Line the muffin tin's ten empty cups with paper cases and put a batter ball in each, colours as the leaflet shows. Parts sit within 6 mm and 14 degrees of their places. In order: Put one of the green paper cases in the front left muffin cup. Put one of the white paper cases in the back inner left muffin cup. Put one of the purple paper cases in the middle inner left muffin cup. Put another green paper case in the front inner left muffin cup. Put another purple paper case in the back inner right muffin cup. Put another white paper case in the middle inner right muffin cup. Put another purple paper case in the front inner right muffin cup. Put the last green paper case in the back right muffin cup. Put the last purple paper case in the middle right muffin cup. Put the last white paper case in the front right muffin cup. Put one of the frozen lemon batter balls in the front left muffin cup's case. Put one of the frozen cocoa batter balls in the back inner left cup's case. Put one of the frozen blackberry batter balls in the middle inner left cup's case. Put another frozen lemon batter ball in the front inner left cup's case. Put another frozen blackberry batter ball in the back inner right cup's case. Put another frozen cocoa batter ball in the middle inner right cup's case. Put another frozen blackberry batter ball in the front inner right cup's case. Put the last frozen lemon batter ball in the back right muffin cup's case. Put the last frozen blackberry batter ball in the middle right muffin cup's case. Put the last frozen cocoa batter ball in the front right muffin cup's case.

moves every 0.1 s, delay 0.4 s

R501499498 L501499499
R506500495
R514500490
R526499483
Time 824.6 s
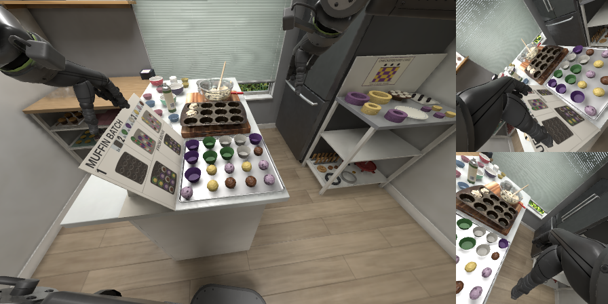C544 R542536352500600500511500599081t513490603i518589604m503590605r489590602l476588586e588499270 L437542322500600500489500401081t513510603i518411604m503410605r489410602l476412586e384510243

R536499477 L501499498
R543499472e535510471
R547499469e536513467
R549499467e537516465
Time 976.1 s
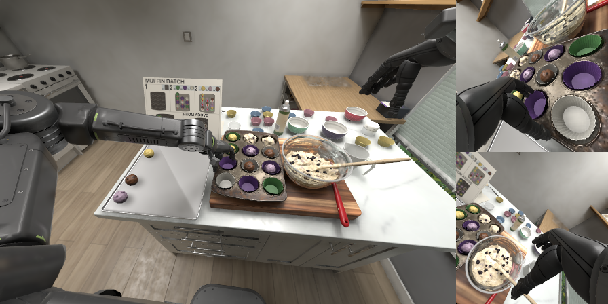C544 R579536328500600500511500599081t513490603i518589604m503590605r489590602l476588586e617513243 L495605343500600501429501429073t512503605i520418606m506418605r491467555l482467550e410538305

L431500483500503500500e457521440
L431500483e462526437
L430500483499502500500
L430500483499502501500
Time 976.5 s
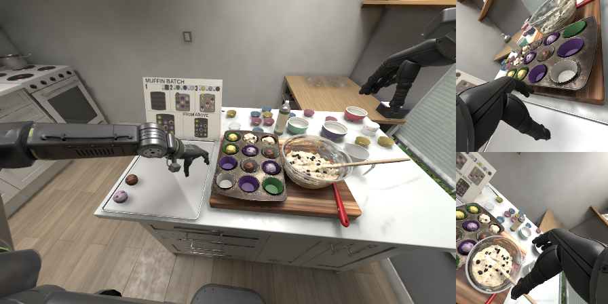C544 R579536328500600500511500599081t513490603i518589604m503590605r489590602l476588586e617513243 L469605337500600500428500431072t512503605i520418606m506418605r491466555l482467550e390540289

L430500483499502501500
L430500483499502501500
L430501483499503501500
L430504483
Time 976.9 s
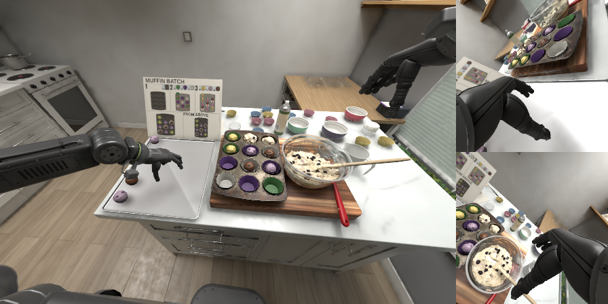C544 R579536328500600500511500599081t513490603i518589604m503590605r489590602l476588586e617513244 L445605332501600501426501433072t512503605i520418606m506418605r491466555l482467550e376548268

L434509484500502501500
L442516486500502500500e501514473
L455523489
L470527493
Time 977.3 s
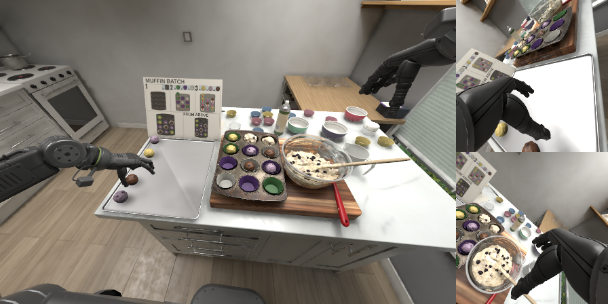C544 R579536328500600500511500599081t513490603i518589604m503590605r489590602l476588586e617513244 L421605327500600500424500435072t512503605i520418606m506418605r491466555l482467550e371557248

L483525495
L493517497
L498510498
L500504499500500501500
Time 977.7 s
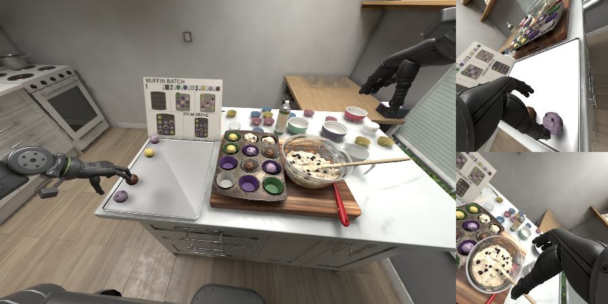C544 R579536328500600500511500599081t513490603i518589604m503590605r489590602l476588586e617513244 L403611323501600500423501437072t512503605i520418606m506418605r491466555l482467550e371562237

hold
hold
hold
L501510498t500498500i500501500m500503500
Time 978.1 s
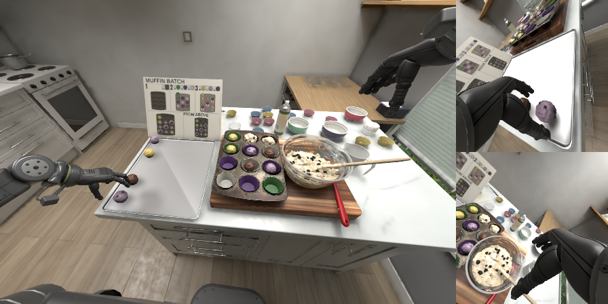C544 R579536328500600500511500599081t513490603i518589604m503590605r489590602l476588586e617513244 L400617322501600500423500437072t512503605i520418606m506418605r491466555l482467550e371562236

L502520498t500493500i500506500m500508500
L502521498t500489500i500510500m500512500
L501514499t500490500i500509500m500512500
Lt500490500i500509500m500512500
Lt500491500i500509500m500511500
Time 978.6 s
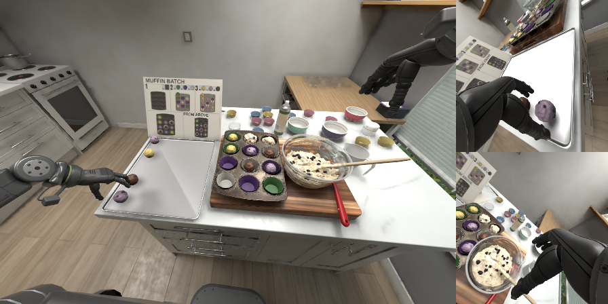C544 R579536328500600500511500599081t513490603i518589604m503590605r489590602l476588586e617513244 L400618322500600500422500437071t513502605i520418606m506419605r491466555l482467550e371562237

Lt500491500i500510500m500505500
L501499498t500501499i500501499
L501497498t500497499i500500499m499503499r500500499l500500499
L501493499t501496499r500500497l501500498
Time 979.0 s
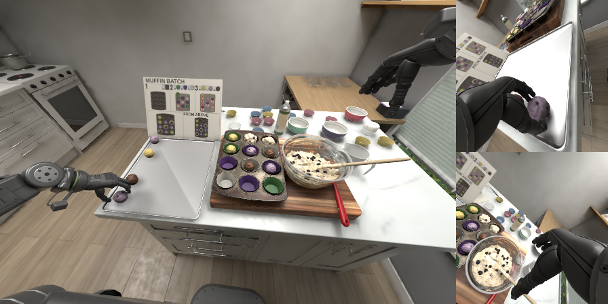C544 R579536328500600500511500599081t513490603i518589604m503590605r489590602l476588586e617513244 L400624322500600500422500437047t513490605i520429606m506433605r491466555l482467550e371561238

L501485499t501493500i499503500m500505499
L502476500t500494499i499504500l501500498
L507465501t500494499m500504499r500500498l500500498
L514457503t500495499i500504499r500500498l500500498
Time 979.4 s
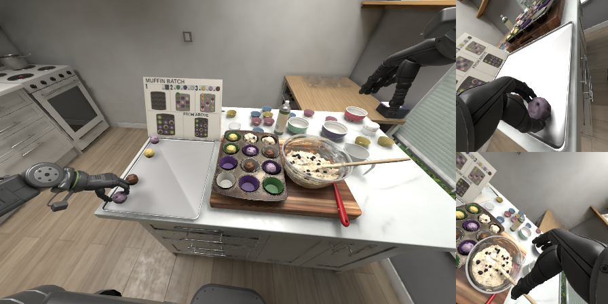C544 R579536328500600500511500599081t513490603i518589604m503590605r489590602l476588586e617513244 L400624322500600500422500437038t513487604i520435605m506438606r491466555l482467550e371561238

L526458507t500501501i501501500m500498501r500500503l500500503
L524471506t500500501m500499500
L516486504t499503501i500500501m500497501r500500504
hold
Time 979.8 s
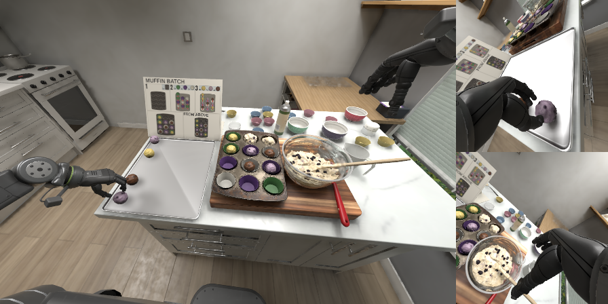C544 R579536328500600500511500599081t513490603i518589604m503590605r489590602l476588586e617513244 L401617322500600500422500437027t513480604i519438605m505443604r492466552l482467547e371561237

Lt500501500i500501500
hold
L499501498t500503500i500497500m500497500
L496506497t500509500i500491500m500491500
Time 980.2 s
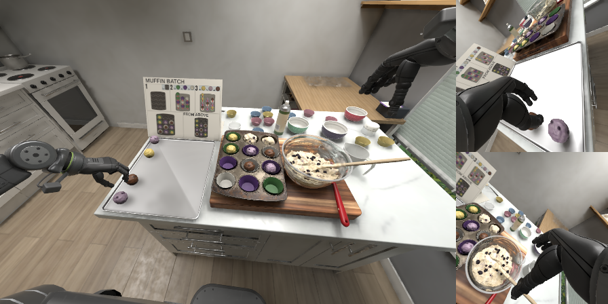C544 R579536328500600500511500599081t513490603i518589604m503590605r489590602l476588586e617513244 L408606324500600500423500437027t513480604i520439605m505442605r492466555l482467550e371559239

L493513495t500514500i500486500m500486500
L489519493t500517500i500483500m500483500
L487523492t500514500i500486500m500487500
L488522492t500509500
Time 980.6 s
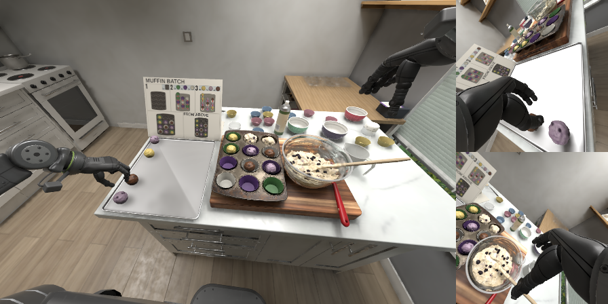C544 R579536328500600500511500599081t513490603i518589604m503590605r489590602l476588586e617513244 L408606324500600500422500437029t513481604i520440605m505440605r492466556l482467550e371559240

L491517494
L495511496m500499500
L497506498
L499503498
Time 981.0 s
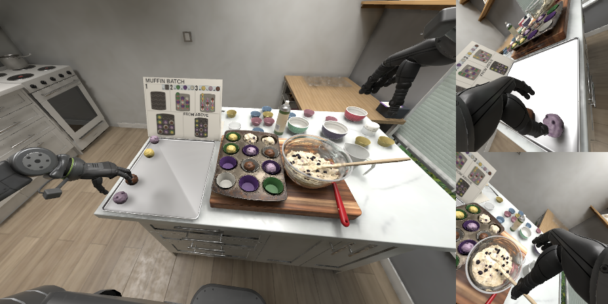C544 R579536328500600500511500599081t513490603i518589604m503590605r489590602l476588586e617513244 L405611322500600500422500437065t513499605i520421606m505422606r492466556l482467550e371560237

hold
hold
hold
L497511498
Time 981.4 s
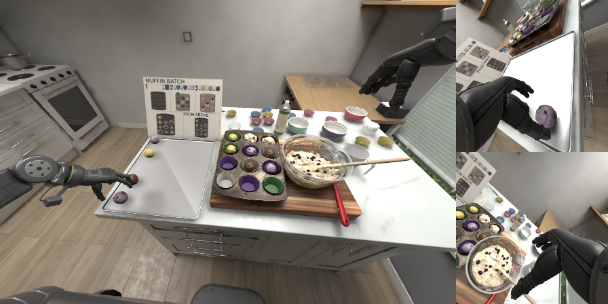C544 R579536328500600500511500599081t513490603i518589604m503590605r489590602l476588586e617513244 L402616321500600500422500437072t512503605i520418606m505419606r492466556l482467550e371560236

L495521497t500494500i500506500m500506500
L495521498t500489500i500511500m500511500
L497514498t500490500i500511500m500511500
L499506499t500490500i500510500m500512500
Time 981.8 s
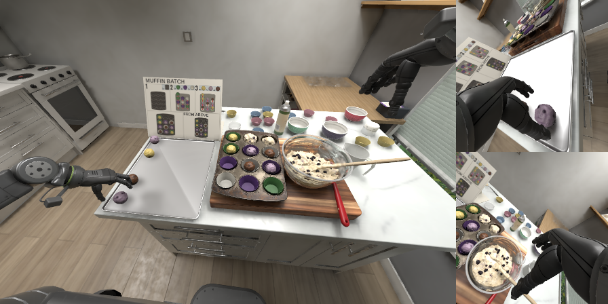C544 R579536328500600500511500599081t513490603i518589604m503590605r489590602l476588586e617513244 L402617321500600500423500437072t512503605i520418606m505419606r492466556l482467550e371560236

Lt500490500i500511500m500512500
Lt500490500i500510500m500506500
Lt500496500i500506500m500505500
L501496499t500499499i500501499m500502499
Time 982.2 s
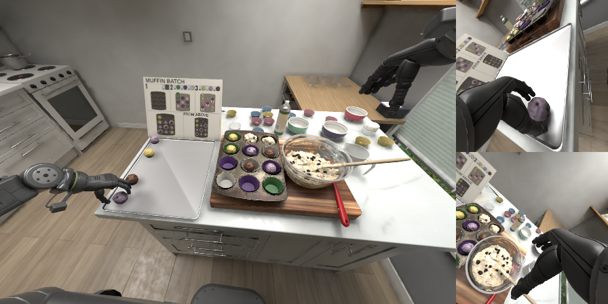C544 R579536328500600500511500599081t513490603i518589604m503590605r489590602l476588586e617513244 L401624320500600500422500437051t513493605i520429606m505430606r492466556l482467550e371560237

L501493499t501494499i499503499m500504499r500500498l500500498
L501485499t501493499
L502476499t501491499i499505500m500504499r500500497l501500498e501505496
L507465501l501500498e500502496
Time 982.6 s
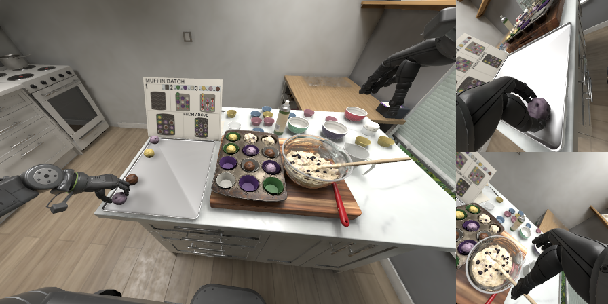C544 R579536328500600500511500599081t513490603i518589604m503590605r489590602l476588586e617513244 L400624321500600500422500437037t512487605i520437606m505438606r492466556l482467550e371560237

L514457503500501500500i500505499m500505499r500500498e500500502
L528457508t500492499r500500498l500500498
L540462512
L551473515m500504499r500500498l500500498
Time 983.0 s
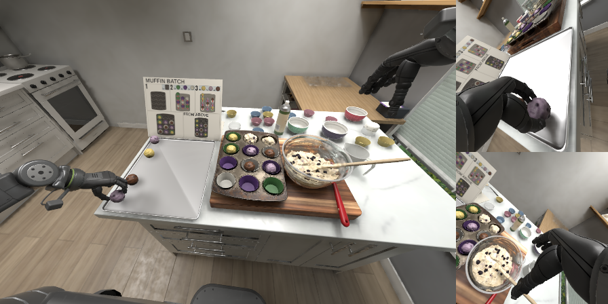C544 R579536328500600500511500599081t513490603i518589604m503590605r489590602l476588586e617513244 L401618321500600500423500437036t513487605i520437606m505439605r492466553l482467548e371561236

L558483517
L561491518
L563497518
L563499517
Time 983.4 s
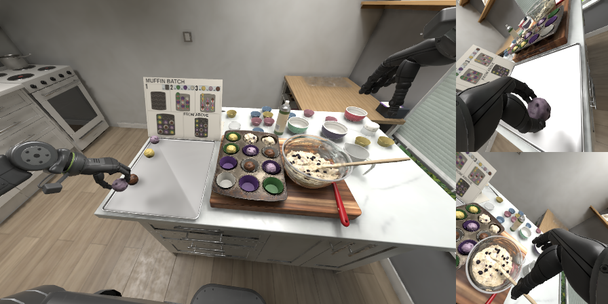C544 R579536328500600500511500599081t513490603i518589604m503590605r489590602l476588586e617513244 L411605324500600500422500437036t513487605i520438605m505439605r492467551l482467546e371559239

L563500517r500499499l500499499
L563499518e520482556
L563499518e525481557
L562499518e530480556
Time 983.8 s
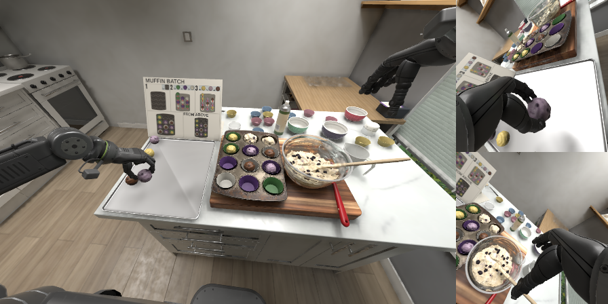C544 R579536328500600500511500599081t513490603i518589604m503590605r489590602l476588586e617513244 L431602330499600499422499437036t512487605i520438605m505439605r492467550l482467545e372554253

L562499518t501492499r500499499l500499500
L562500518
L563500518
L563500519
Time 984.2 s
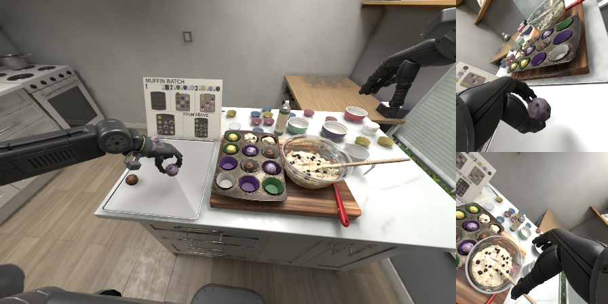C544 R579536328500600500511500599081t513490603i518589604m503590605r489590602l476588586e617513244 L453602337499600499422499437036t512487605i520438605m505439605r492466549l482466544e378548272

L562501518e551491544
L558504517
L552507515
L540511512
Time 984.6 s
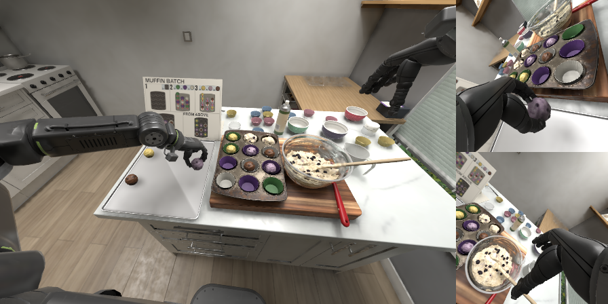C544 R579536328500600500511500599081t513490603i518589604m503590605r489590602l476588586e617513243 L474601343499600499422499438036t513487604i520438605m505439605r492465548l482465544e391542290

L528514509
L515513505
L506510502
L501505500501500500500
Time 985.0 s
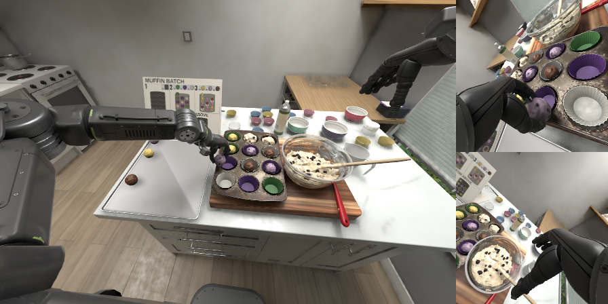C544 R579536328500600500511500599081t513490603i518589604m503590605r489590602l476588586e616513243 L493603349499600499422499438036t513487604i520438605m505439605r492465548l482465544e407540304

hold
hold
hold
hold
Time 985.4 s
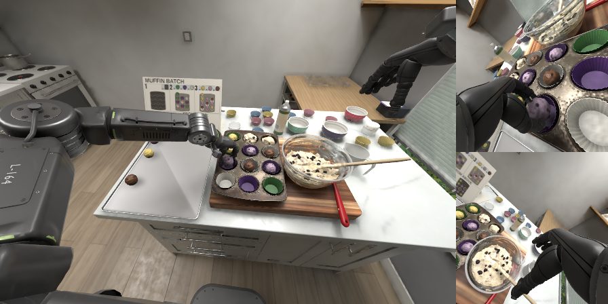C544 R579536328500600500511500599081t513490603i518589604m503590605r489590602l476588586e616513243 L499607351500600499422499437036t513487604i520438605m505439605r492465548l482465544e414543308

hold
L498500499
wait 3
L499503500t500494499i499503499m500503499
L500505500t500498500i500501500m500501500
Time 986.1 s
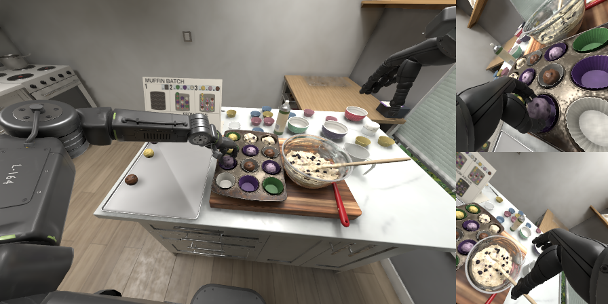C544 R579536328500600500511500599081t513490603i518589604m503590605r489590602l476588586e616513243 L499608351500600500422500438036t513487604i520438605m505439605r492465548l482465544e414543308

Lt500501500i500499500m500499500
Lt500501500i500499500m500498500
L499496499t500502500i500498500m500498500
L498493499t500503500i500496500m500496500r500500501l500500501
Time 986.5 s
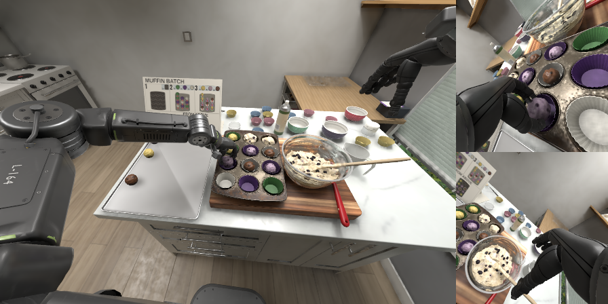C544 R579536328500600500511500599081t513490603i518589604m503590605r489590602l476588586e616513243 L499609352500600500422500438037t513488604i520438605m505439605r492465548l482465544e414543308

L490489502t500508500i500491500m500489500r500500503l500502502
L479488505t500512500i500486500m500485500r500501503l500501502
L464489509500498500500t500512500i500486500m500485500e477497487
L451492512500496500500t500507500r500500502l500500501e470498482
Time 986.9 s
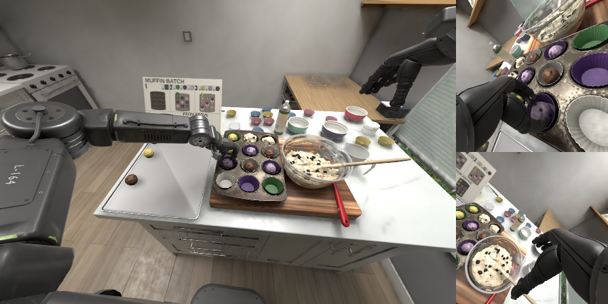C544 R579536328500600500511500599081t513490603i518589604m503590605r489590602l476588586e616513243 L499609352500600500422500438040t513489604i520436605m505437606r492465548l482465544e414544309

L441496515500495500500r500500502l500500501e466501478
L435498517500495500500l500500501e466503476
L433499517500495500500r500500502l500500501
L432499517500494500500r500500503l501501503
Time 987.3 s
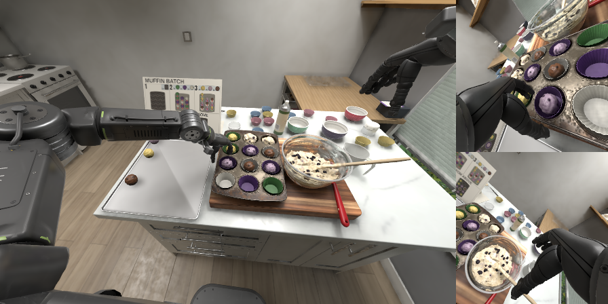C544 R579536328500600500511500599081t513490603i518589604m503590605r489590602l476588586e616513243 L491605354500600500423500437069t512502605i520421605m505421606r492466551l482466546e410543306

L432499517500494500500
L432500517500494500500
L432500518500495500500e482507481
L433500518500495501500e486506484
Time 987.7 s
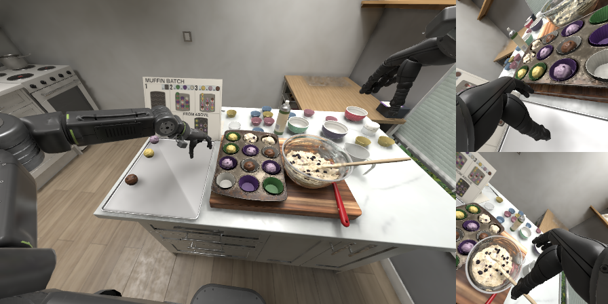C544 R579536328500600500511500599081t513490603i518589604m503590605r489590602l476588586e617513243 L469604360500600500427500432072t512503605i520419605m505419606r492466554l481467547e398543298

L433499518500495501500e490504488
L433499517500494501500
L433501518501494500500
L434505517501494500500
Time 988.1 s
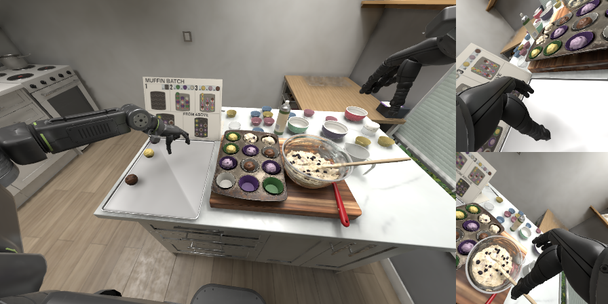C544 R579536328500600500511500599081t513490603i518589604m503590605r489590602l476588586e617513243 L446605367501600500431500427072t512503605i520419605m505419606r492466556l482468550e390547290

L440513515501495500500
L449520513500495501500
L465525509500496501500
L479526505
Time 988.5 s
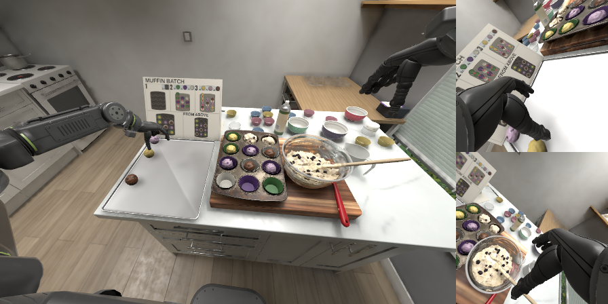C544 R579536328500600500511500599081t513490603i518589604m503590605r489590602l476588586e617513243 L423605373501600500436500423072t512503605i520419605m505419606r492466556l482468550e386549286

L491521501
L497513500
L500506499
hold
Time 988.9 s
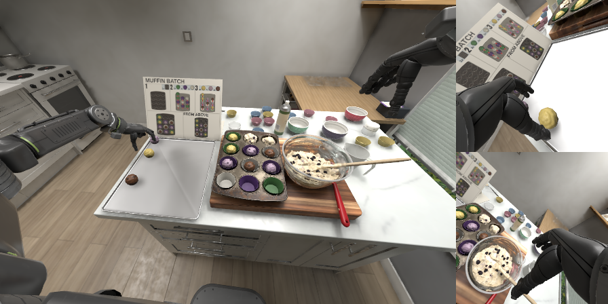C544 R579536328500600500511500599081t513490603i518589604m503590605r489590602l476588586e617513243 L407612378501600500440500420072t512503605i520419605m505419606r492466556l482468550e387554287

hold
hold
hold
hold
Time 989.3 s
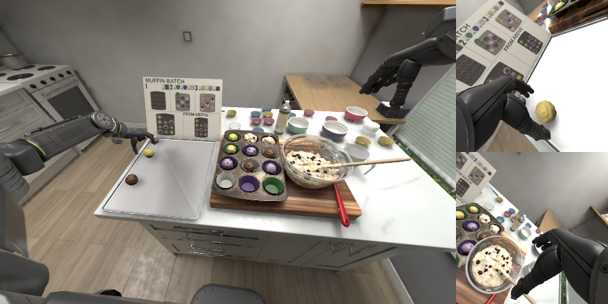C544 R579536328500600500511500599081t513490603i518589604m503590605r489590602l476588586e617513243 L405617378500600500441500420072t512503605i520419605m505419606r492466556l482468550e388557288

hold
hold
L501499498
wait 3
L501510499t500495500i500506500m500505500e504501505
L501520499t500489500i500511500m500510500
L501521499t500489500i500512500m500511500
L501514499t500490500i500512500m500512500
L501506499t500490500i500512500m500512500
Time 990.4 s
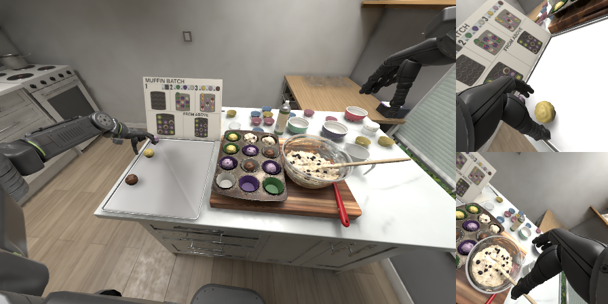C544 R579536328500600500511500599081t513490603i518589604m503590605r489590602l476588586e617513243 L405617378500600500441500419072t512503605i520419605m505419606r492466556l482468550e388557288

Lt500490500i500505500m500506500
Lt500496500i500505500m500506500
Lt501498499i499502499m500501499r500500499
L500497499t501495499i499504499m500503498r500500497l500500498
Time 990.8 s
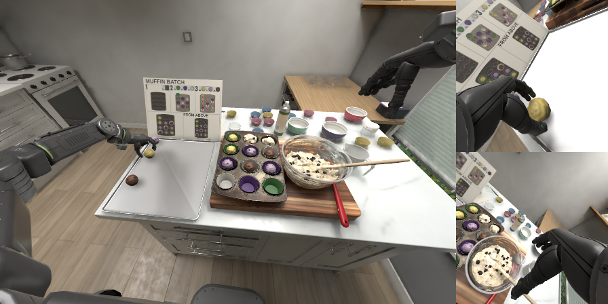C544 R579537328500600500511500599081t513490603i518589604m503590605r489590602l476588586e617514243 L405624378500600500441500420048t513492605i520432605m505431606r492466556l482468550e389559289

L500493499
L500484499t500492499i500505499m500504499l501500498
L502474498i500505500r499500498l501500498
L508463496500499500500r499500498
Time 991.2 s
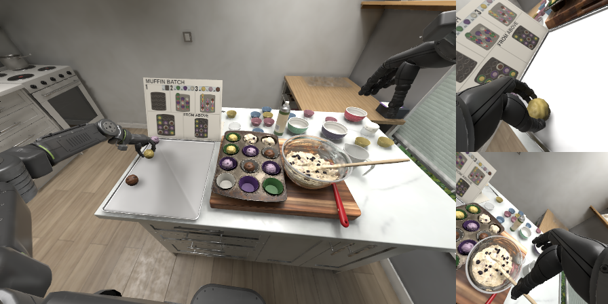C544 R579537328500600500511500599081t513490603i518589604m503590605r489590602l476588586e617514243 L405624378500600500441500419038t512488605i520437605m505438606r492466556l482468550e389559289

L516456493r500500498l500500498
L529456487500498500500
L542462482t501492499r500500498l500499499e493479489
L553473478500498500500
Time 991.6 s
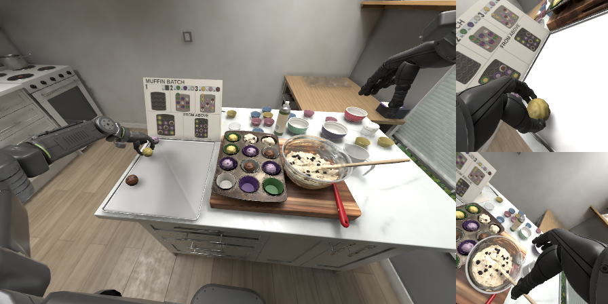C544 R579537328500600500511500599081t513490603i518589604m503590605r489590602l476588586e617514243 L405620378500600500441500419037t512487604i520438605m505438605r492466553l483467547e388558288

L559484475
L562492473500498499500i499505499r500499499l500499499
L563497473
L563499473499499499500
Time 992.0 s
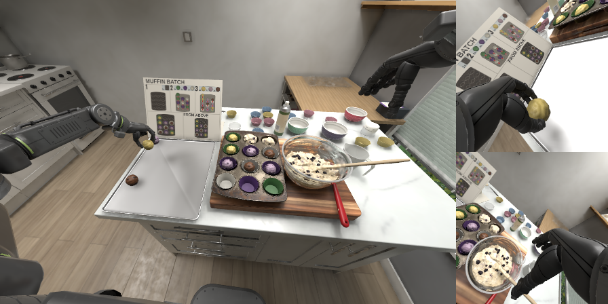C544 R579536328500600500511500599081t513490603i518589604m503590605r489590602l476588586e617514243 L414606375500600501442500418036t512487604i520438606m505438605r492466550l482467545e385551284

L563499473499499500500e511490514
L563499473500498500500e515489518
L563499473e518491521
L563500473500498499500e521492523
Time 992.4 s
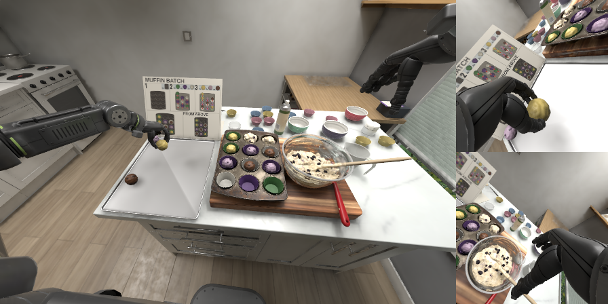C544 R579535328500600500511500599081t513490603i518589604m503590605r489590602l476588586e616513243 L434601366500600501444500417036t512487604i520438606m505438605r492465549l482466544e384546283

L563499473e526492526
L563499474499498499500
L562499474
L562499473500498500500
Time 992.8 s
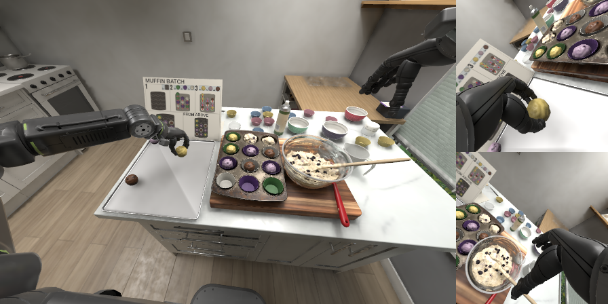C544 R579536328500600500511500599081t513490603i518589604m503590605r489590602l476588586e617513243 L456602358499600501446500416036t512487604i520438606m505438605r492465549l482466544e389543288

L562499473
L562499473500498499500e549495529
L563499473e553495527
L562499474500499499500e557495524
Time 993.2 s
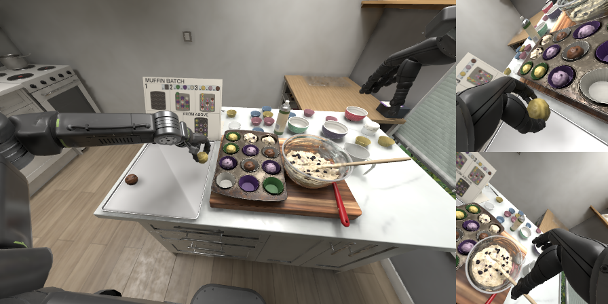C544 R579536328500600500511500599081t513490603i518589604m503590605r489590602l476588586e616513243 L478601349499600500448500415036t512487604i520438606m505438605r492465549l482466544e398541298

L562500473500499500500
L562500474500498500500
L561501473
L557503475e559505509
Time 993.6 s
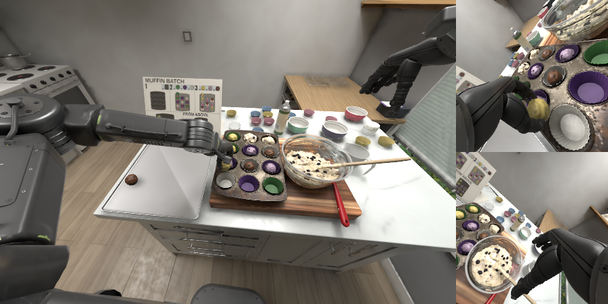C544 R579536328500600500511500599081t513490603i518589604m503590605r489590602l476588586e616513243 L499601340499600500450500414036t512487604i520438606m505438605r492465549l482466544e414539308

L551506477501499499500e554506505
L539510482e543507502
L528514487500499499500
L515513492
